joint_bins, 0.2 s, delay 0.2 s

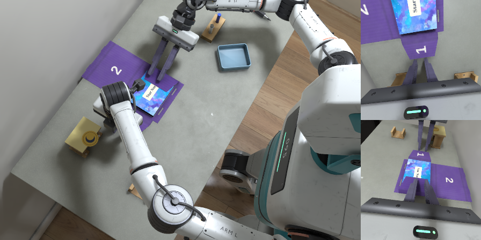R joints 47 58 -45 91 -74 68 -57, 517 -210 834, 18 70 -69, 97 -25 1, 24. L joints 94 -2 -104 50 -80 83 -53, 562 -1 812, 1 3 -100, -97 25 0, 24. Torso joints 270. Base. Camera 380 318 1940, 2 -34 -94, -95 -29 9

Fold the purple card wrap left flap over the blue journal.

128 128 128 128 128 128 128 48 128 126 128 127 128 128 129 48 128 128 128 128
